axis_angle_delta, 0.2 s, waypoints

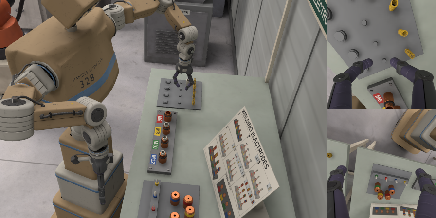R 318 -342 275, 0 0 -100, -50 87 0, 126, tips 0 -74 146, 0 74 147. L 300 482 96, 0 -1 -100, 100 -10 0, 32, tips 0 24 146, 0 -24 146. Base. Camera 758 -942 1245, -27 70 -66, 92 39 4

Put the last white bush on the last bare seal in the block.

right position: 0.0 0.0 0.0; index: 0.0 0.0 0.0
left position: -1.0 9.7 -0.9; rotation: 0.10 0.01 -0.99 4.5; thumb: 0.0 0.0 0.0; index: 0.0 0.0 0.0
base: 0.1 0.0 0.0
